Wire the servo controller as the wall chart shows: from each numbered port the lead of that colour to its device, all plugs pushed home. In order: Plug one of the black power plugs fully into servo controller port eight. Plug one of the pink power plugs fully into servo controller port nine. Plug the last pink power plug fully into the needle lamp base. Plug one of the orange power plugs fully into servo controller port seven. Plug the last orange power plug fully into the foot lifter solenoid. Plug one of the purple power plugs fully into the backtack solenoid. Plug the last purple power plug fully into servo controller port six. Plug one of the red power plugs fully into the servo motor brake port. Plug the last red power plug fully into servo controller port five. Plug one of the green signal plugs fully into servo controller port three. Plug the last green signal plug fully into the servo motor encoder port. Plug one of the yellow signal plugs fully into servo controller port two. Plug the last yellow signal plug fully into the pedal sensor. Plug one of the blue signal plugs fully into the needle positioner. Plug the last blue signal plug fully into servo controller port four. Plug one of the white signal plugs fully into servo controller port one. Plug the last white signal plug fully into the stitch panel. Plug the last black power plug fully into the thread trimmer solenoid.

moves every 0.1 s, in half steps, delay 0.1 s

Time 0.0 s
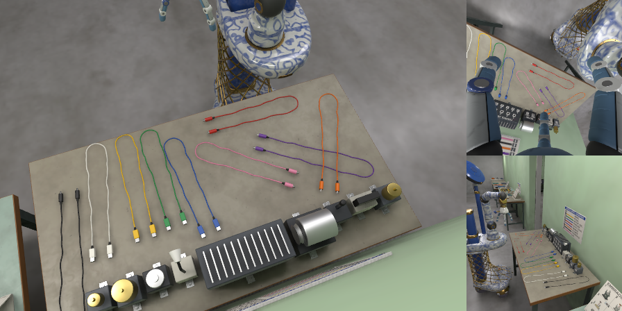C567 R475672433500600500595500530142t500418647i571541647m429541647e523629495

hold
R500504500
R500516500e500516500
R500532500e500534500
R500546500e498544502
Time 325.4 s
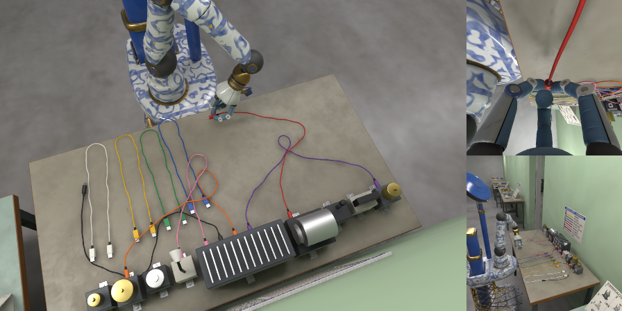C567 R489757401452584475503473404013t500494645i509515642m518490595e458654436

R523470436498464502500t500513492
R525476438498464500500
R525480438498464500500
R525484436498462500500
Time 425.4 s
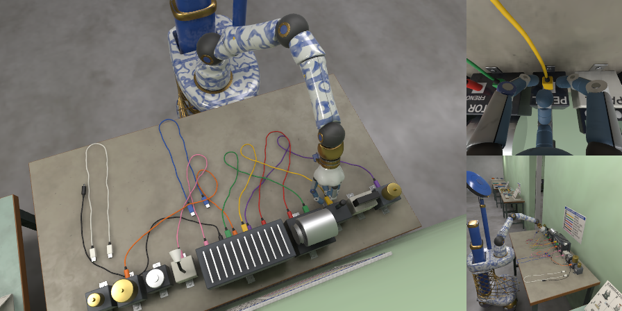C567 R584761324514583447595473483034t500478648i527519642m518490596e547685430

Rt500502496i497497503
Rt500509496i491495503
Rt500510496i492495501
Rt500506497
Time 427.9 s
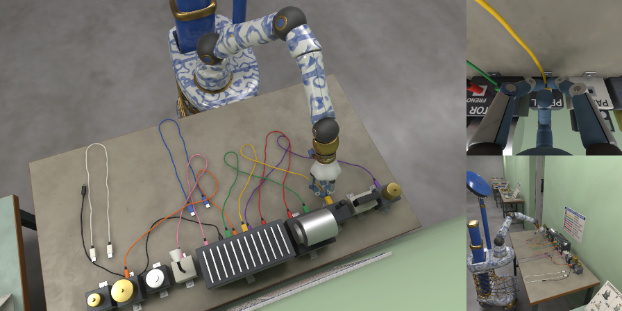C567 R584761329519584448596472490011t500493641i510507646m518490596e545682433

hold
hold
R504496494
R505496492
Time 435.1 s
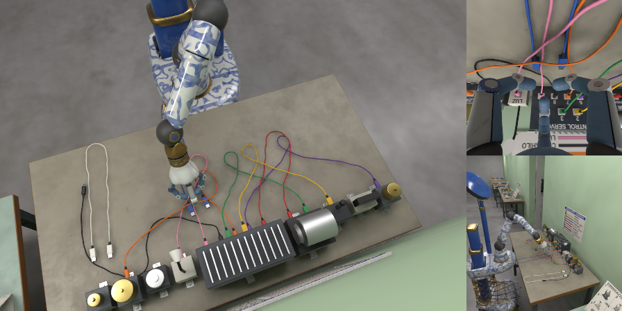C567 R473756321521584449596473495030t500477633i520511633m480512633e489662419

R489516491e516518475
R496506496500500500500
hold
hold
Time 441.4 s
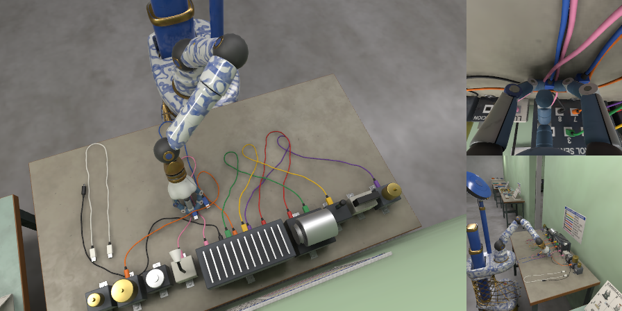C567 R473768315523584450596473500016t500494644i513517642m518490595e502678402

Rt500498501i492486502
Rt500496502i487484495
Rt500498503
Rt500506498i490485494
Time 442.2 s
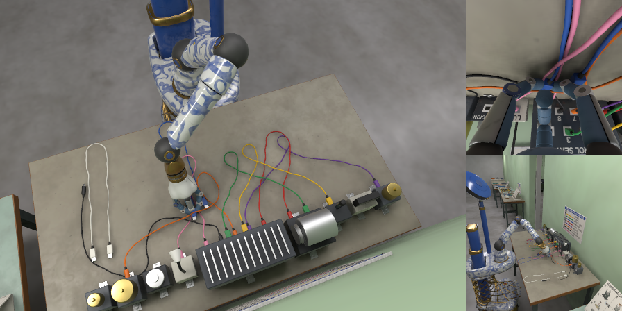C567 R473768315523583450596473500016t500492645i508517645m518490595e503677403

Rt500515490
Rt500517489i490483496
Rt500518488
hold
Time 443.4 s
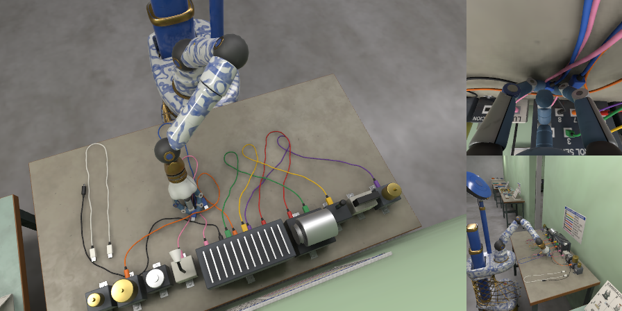C567 R473769315523583450596473500015t500495642i503520645m518490595e503678402

hold
hold
hold
hold
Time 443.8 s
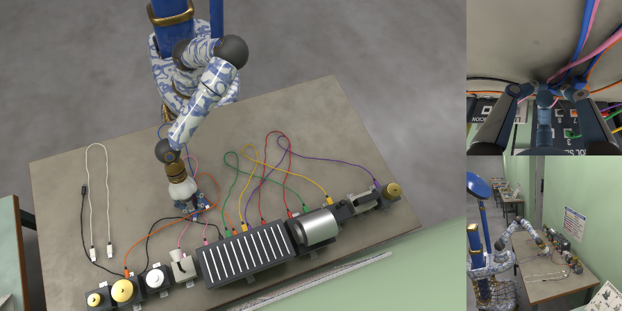C567 R473769315523583450596473500015t500499641i502524645m518490595e503678402

hold
hold
hold
Rt500482505i512506500
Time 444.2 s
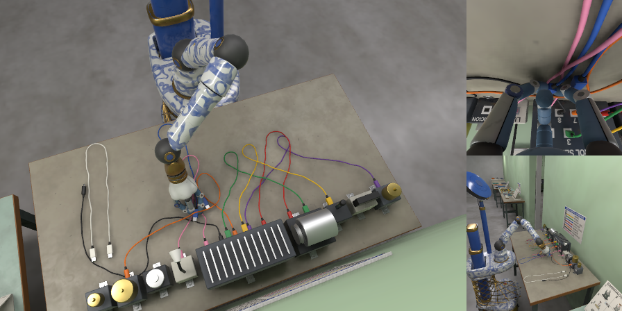C567 R473769315523583450596473500015t500499641i503524645m518490595e503678402

Rt500481502i517497500
Rt500481502i522489500
Rt500482500i522488499
Rt500482499i527491501
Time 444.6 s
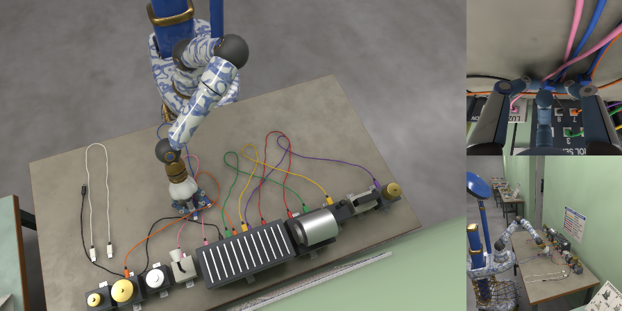C567 R474768315524583450596473500024t500484641i512521642m518490595e503678402

Rt500483498i532496504
Rt500487497i534501506
Rt500497498i519504507
Rt500506499i509506506
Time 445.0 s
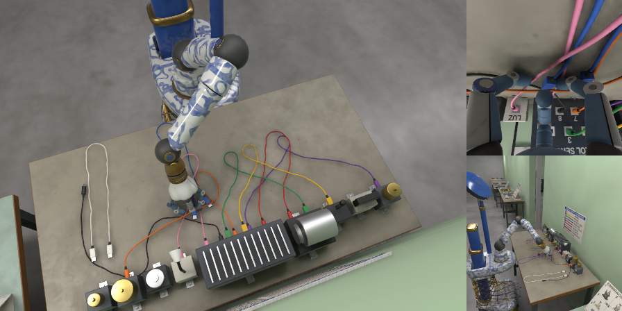C567 R474768314524583450596472499037t500467637i518519642m518490595e503678402

Ri507505505
Ri507504505
Ri510501505
Ri512497504
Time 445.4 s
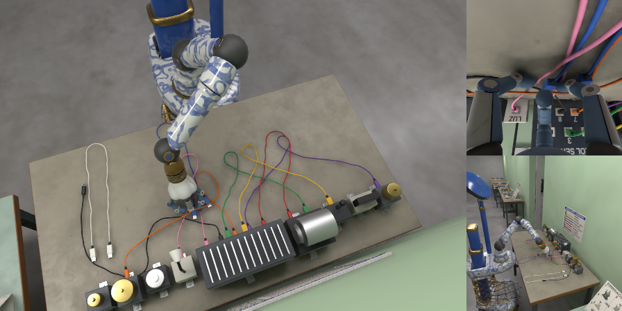C567 R473769315524583450596472499032t500474636i513522643m518490595e502678402

Ri514496504
R502502500i514496504
R498500500i516496505
R494500502i516496504
R490500503i514496504
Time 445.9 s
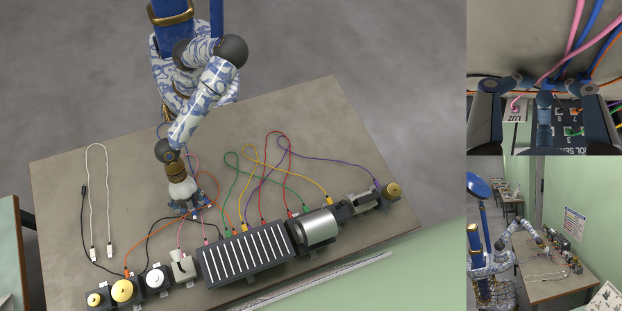C567 R473768315524583450596472500031t500475636i514520643m518490595e502678402

R490502503i513496503
R490502503
R492496505
R494490504
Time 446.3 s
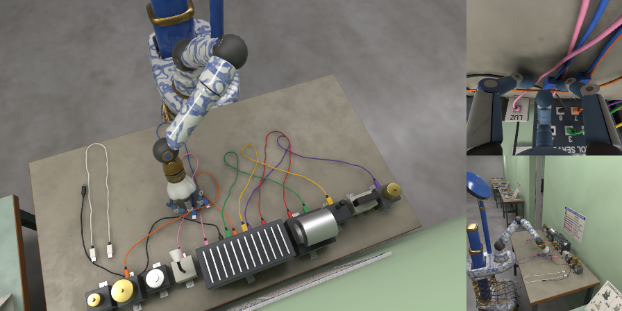C567 R472768315524583450596472499032t500475636i515521644m518490595e502677402

R500480504t500500499
R504472504
R504478504
R500490502
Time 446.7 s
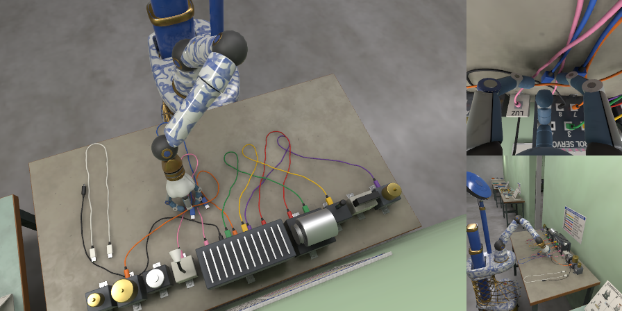C567 R472764316523583450596473500036t500475636i527516647m518490595e502676405

hold
hold
Rt500501499i496497494m495503509
Rt500502497i493495486m469517534
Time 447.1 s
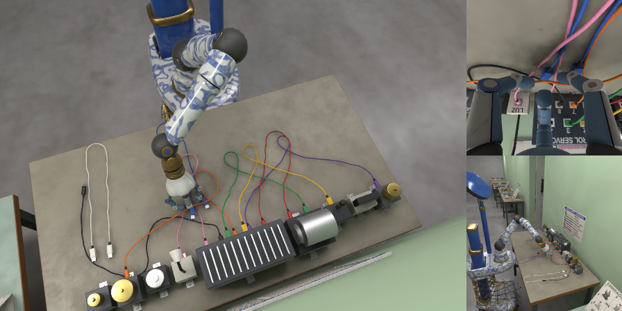C567 R472763316523584450596473500036t500475635i527516647m518490595e502675405

Rm464520534
Rm469517524
Rm483510509
hold
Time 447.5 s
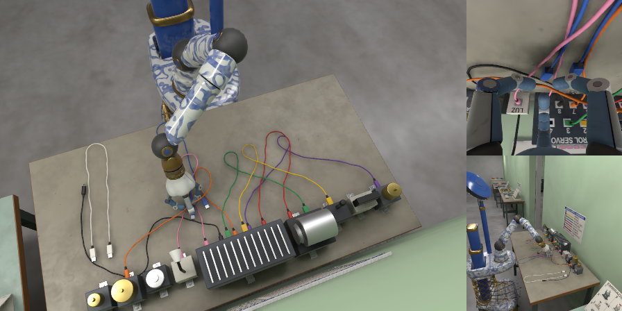C567 R472763316523584450596473500025t500477632i520511633m487507629e502675405

hold
hold
Rm510494503
Rm511494503
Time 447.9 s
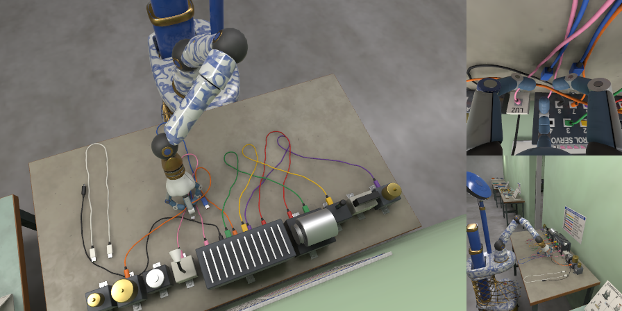C567 R472763316523584450596473500030t500477632i520511633m480511633e502675405

Rm519489485
Rm519489484
Rm517490482
Rm514492480
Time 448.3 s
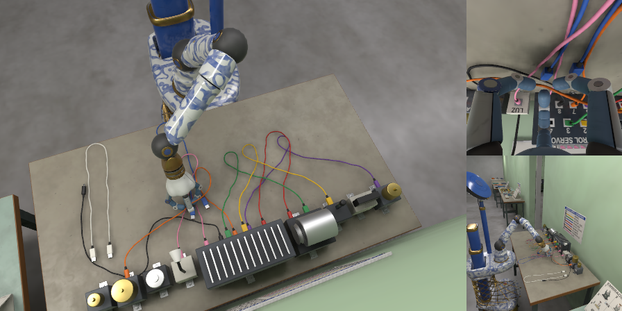C567 R472763316523584450596473500016t500477632i520511633m501499622e502675405

Rm512493479
Rm510494481
hold
hold
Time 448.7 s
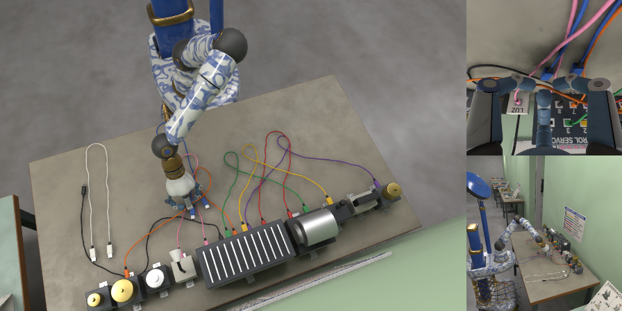C567 R472763316523584450596473500027t500477632i520511633m516491599e502675405

hold
R508506497500514500500
R514512493500526500500
R512518493500530500500
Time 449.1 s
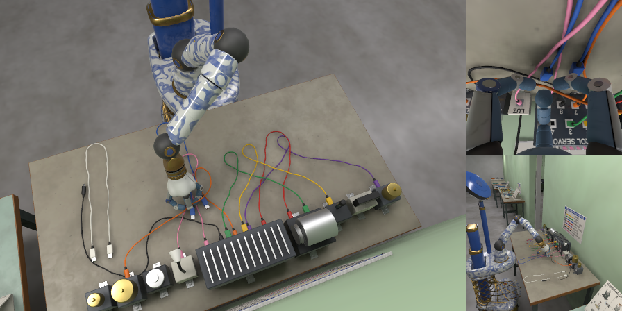C567 R473764315520583449596473493029t500477632i520511633m518489595e503675406

R503520492500528500500
R502518494498518500500
R502516496498510500500
R502518496
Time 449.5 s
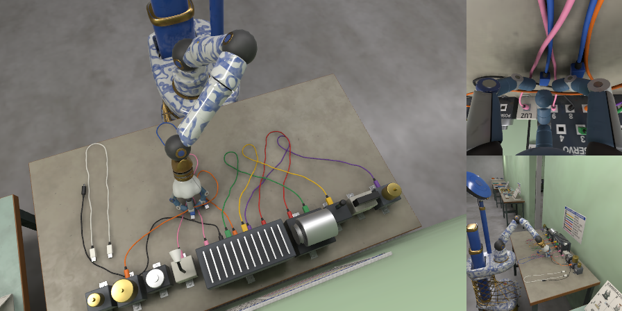C567 R474767314512583446593472478027t500477632i517512631m518489595e508678407

R502518496500500502500
hold
hold
R506512498
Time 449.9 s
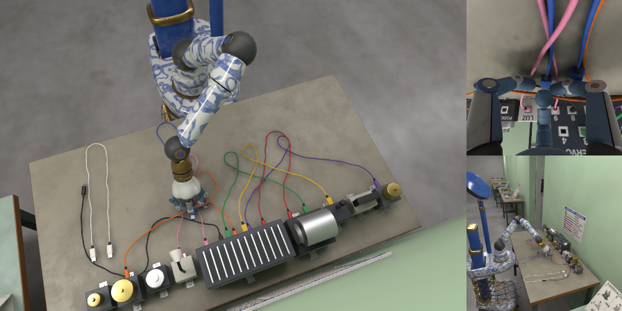C567 R473768314512584447593472477024t500477632i512511629m518489595e508679406

Ri508501504
hold
hold
hold
R504504498
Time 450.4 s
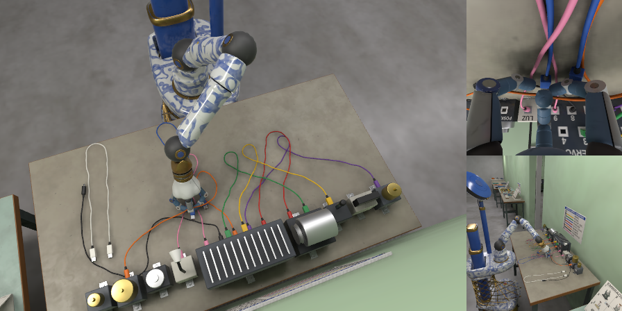C567 R473768314512584447593471477024t500477632i512510628m518489595e508679406

R504500498
R506500506
R507500516
R508502521
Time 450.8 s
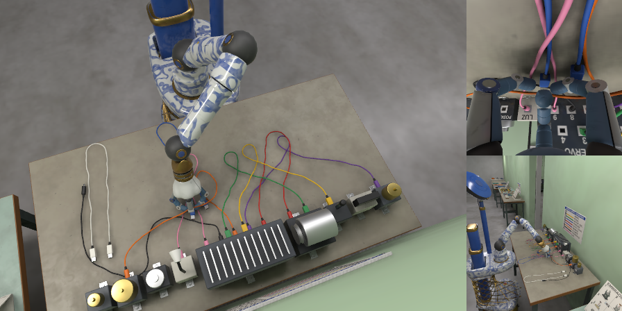C567 R474767314512584447593472477026t500477632i514512630m518489595e509679407

R506504524
R506504522
R505502520
R505496512
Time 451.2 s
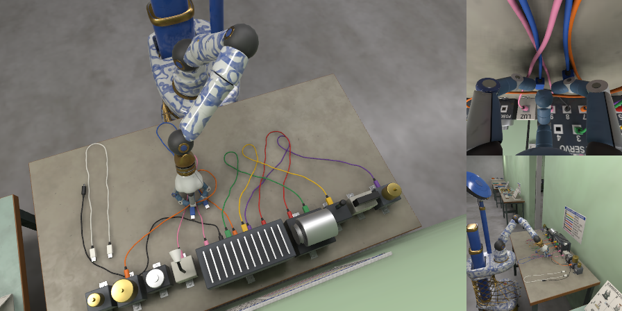C567 R475767319511583446593472477026t500477632i515512631m518489595e509676411

R502490504
R497486492
R493484483
R490492475
